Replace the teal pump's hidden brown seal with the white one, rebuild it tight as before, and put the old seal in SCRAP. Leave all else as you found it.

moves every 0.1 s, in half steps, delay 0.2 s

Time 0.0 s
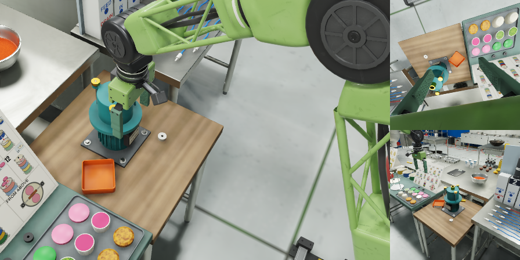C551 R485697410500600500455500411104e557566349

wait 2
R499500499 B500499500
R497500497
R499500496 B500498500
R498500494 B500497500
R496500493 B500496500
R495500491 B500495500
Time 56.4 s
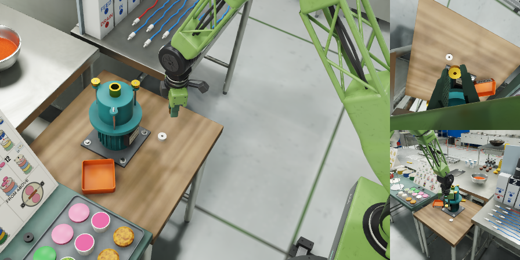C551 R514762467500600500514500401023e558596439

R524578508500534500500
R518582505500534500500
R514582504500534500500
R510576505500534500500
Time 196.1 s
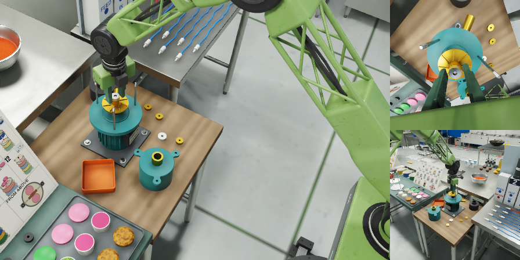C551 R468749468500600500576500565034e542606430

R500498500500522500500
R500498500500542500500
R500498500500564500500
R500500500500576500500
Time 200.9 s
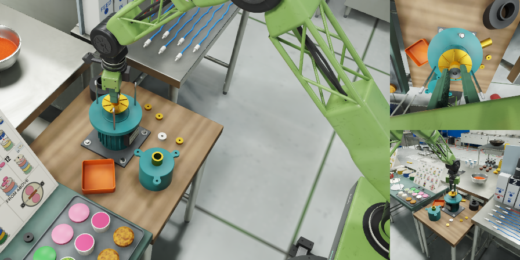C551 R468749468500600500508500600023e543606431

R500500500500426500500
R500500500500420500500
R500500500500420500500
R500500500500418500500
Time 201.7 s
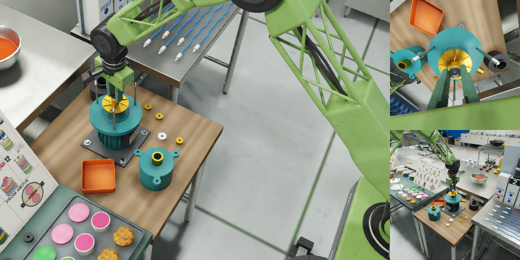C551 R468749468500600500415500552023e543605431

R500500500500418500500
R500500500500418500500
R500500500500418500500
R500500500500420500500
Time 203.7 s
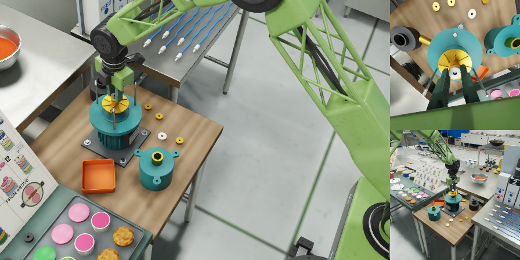C551 R468749468500600500584500446023e543606430

R500490500500480500500
R500490500
hold
hold
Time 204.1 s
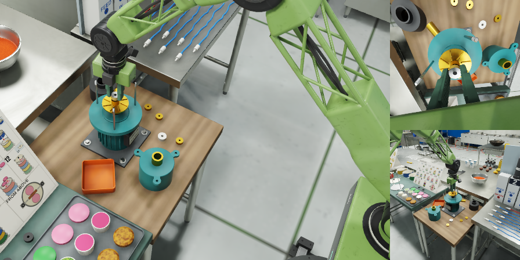C551 R468747468500600500595500468023e543605430

R500490500
R499480499500502500500
R491474492500516500500
R478470485500530500500
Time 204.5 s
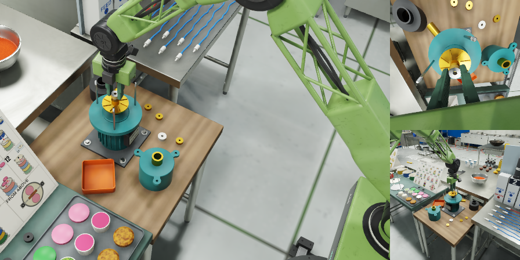C551 R468745468500600500594500467023e544604430

R459468472500536500500
R446472460500536500500
R436486452500536500500
R435500451500536500500
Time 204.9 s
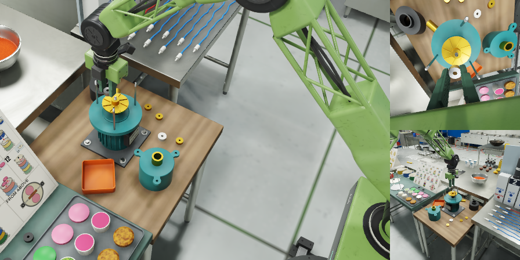C551 R460739462500600500583500444023e542603425

R438518454500536500500
R440538457500536500500
R448552463500536500500
R457562469500536500500
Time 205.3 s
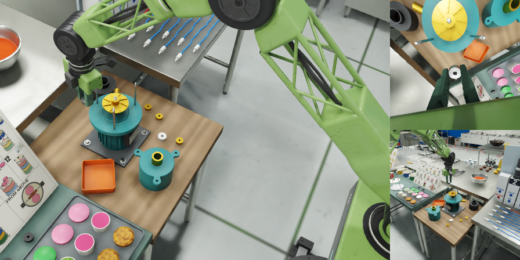C551 R446742452501600500564500424023e533611419

R465570475501536501500
R470576478501536501500
R477578483499536501500
R482580486499536501500
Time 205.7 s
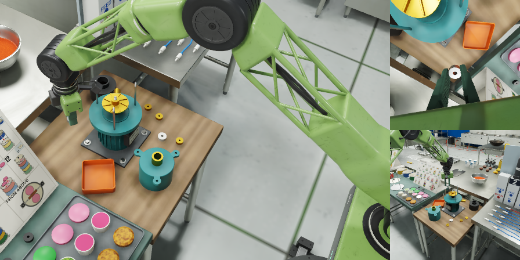C551 R438757446500600500541500409023e523622417

R487582488500536500500
R489582491500536500500
R490584495501536501500
R493582495501536501500
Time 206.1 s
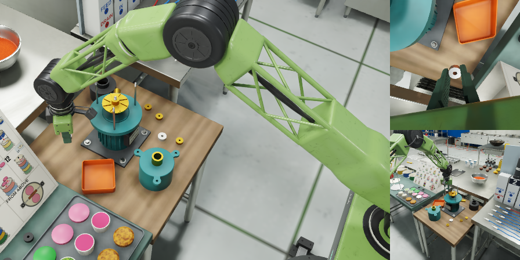C551 R434775443500600500514500401023e516634417

R496576496500536500500
R497568500500536500500
R500554500500536500500
R500540500500534500500
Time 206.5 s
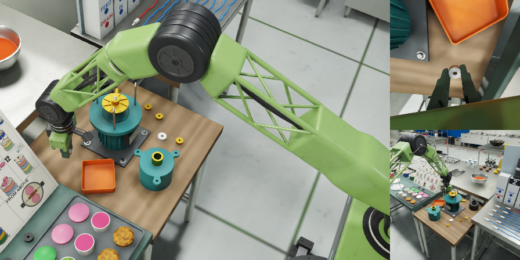C551 R433792443500600500486500401023e510646419

R500530500500520500500
R500522500
R501512499
R500508500
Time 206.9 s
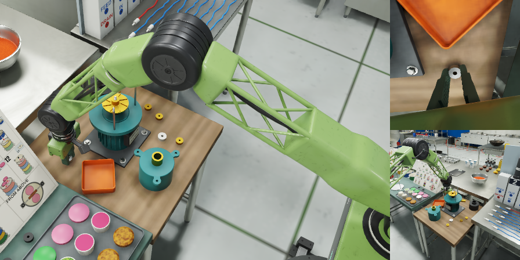C551 R433800443500600500470500405023e508651419

R500506500
hold
hold
R500504500500500500510
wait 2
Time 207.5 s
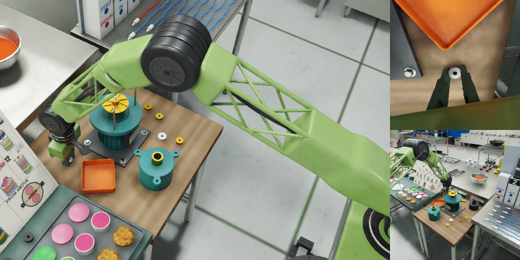C551 R433801442500600500470500405023e508652419

hold
R500490500
R500470500500502500500
R503446500500504500500
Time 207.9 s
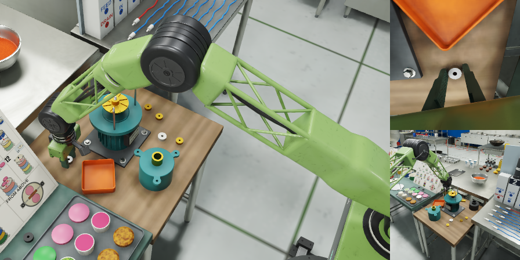C551 R433801442500600500470500405033e508652419

R504422502500504500500
R508406506500504500500
R512402511500506500500
R519404515500506500500
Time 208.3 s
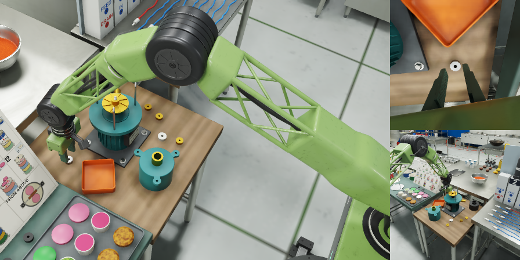C551 R434787443500600500468500405033e513640418

R527406519500504500500
R535410525500504500500
R541416531499504499500
R549422537499504499500
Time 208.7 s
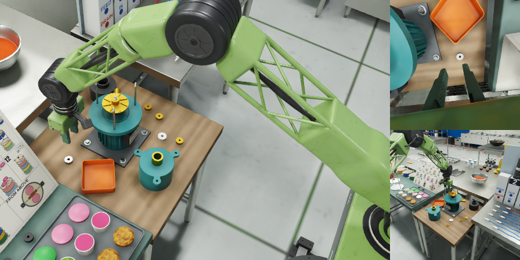C551 R439766446499600500464500407033e523624419

R554428543500504500500
R562438546501504499500
R568450549501506499500
R568466549499506499500
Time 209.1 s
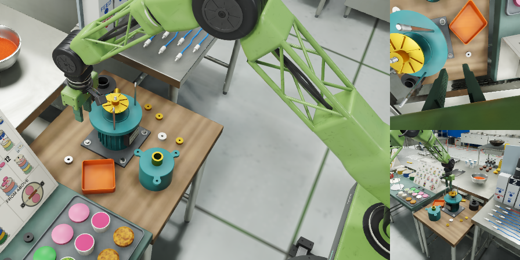C551 R450749455499600500461500408033e535611423

R568482549499504499500
R553500541500504500500
R533512525500504500500
R515518511501504499500
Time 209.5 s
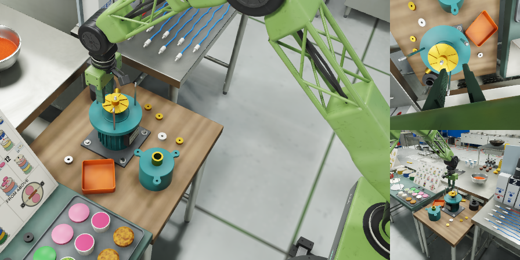C551 R465743466500600500458500409033e544603429

R504516504
R500510500500502500500
hold
hold
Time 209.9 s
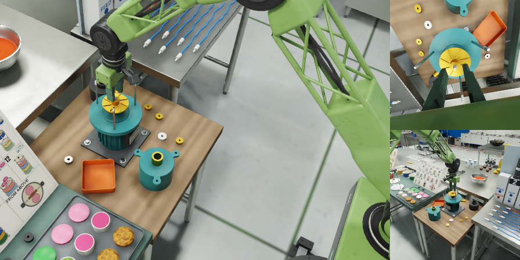C551 R468746468500600500456500410033e544604430

hold
R500516500
R500530500
R500530500
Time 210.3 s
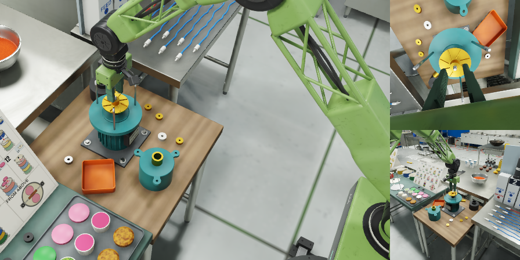C551 R468748468500600500455500411033e543605430

R501520499
hold
hold
R500498500500500500467
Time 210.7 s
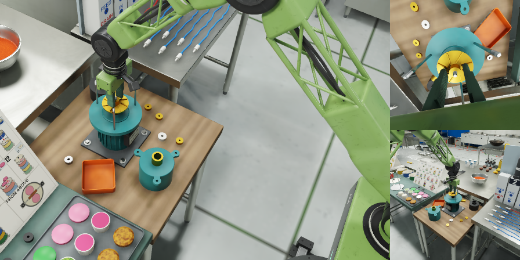C551 R468753468500600500455500411033e541607431

hold
hold
hold
hold
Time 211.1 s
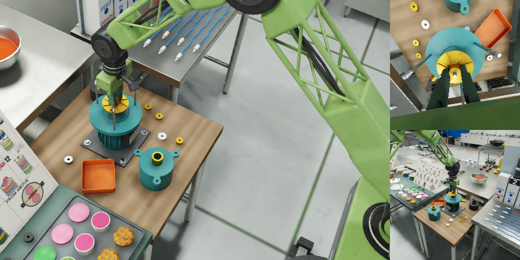C551 R468752468500600500455500411024e541607431

hold
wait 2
R500488500
R500474500500504500500
R500454500500506500500
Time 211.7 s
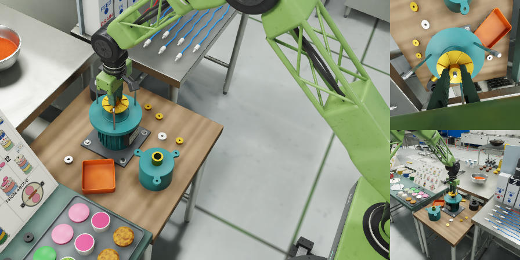C551 R468752468500600500455500411023e542607431

R497438500500504500500
R489418499500504500500
R473406497500506500500
R452420494500506500500
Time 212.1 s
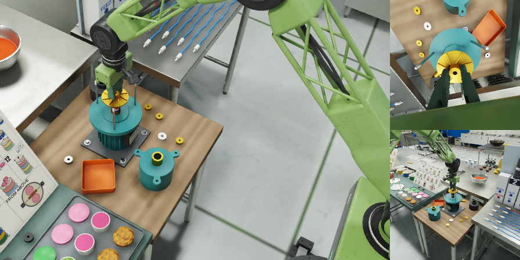C551 R467741468500600500452500412023e546601428

R431446492500506500500
R414480491
R408510490500504500500
R413542489500506500500
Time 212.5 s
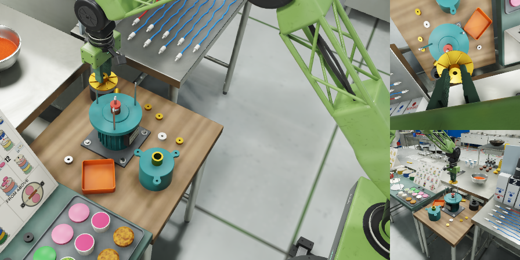C551 R455726467500600500448500414023e543603425

R421562492500506500500
R434578492501506501500
R444588494500506503500
R456594496500504503500
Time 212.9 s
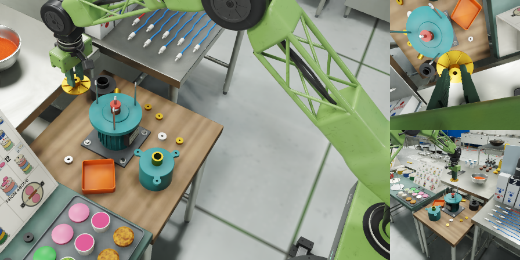C551 R437736465501600500445501417023e529619426

R465600496500504500500
R472600495500506500500
R478600496501506501500
R483602499501504501500
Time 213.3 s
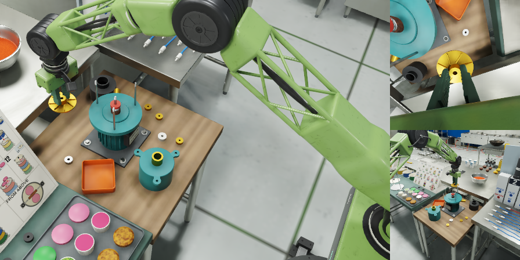C551 R428757463501600500442500419023e518636427

R487602498500504500500
R492600499500506500500
R494590500500506500500
R497574500500506500500
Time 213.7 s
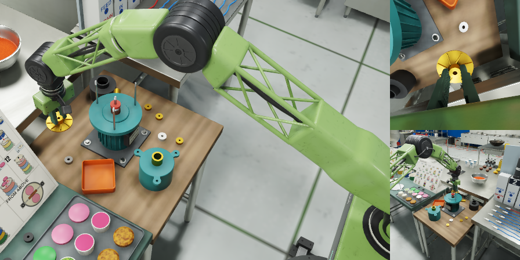C551 R424780463501600500439500421023e511652429

R500558500500506500500
R501536501501504501500
R500520500501504501500
R501510499
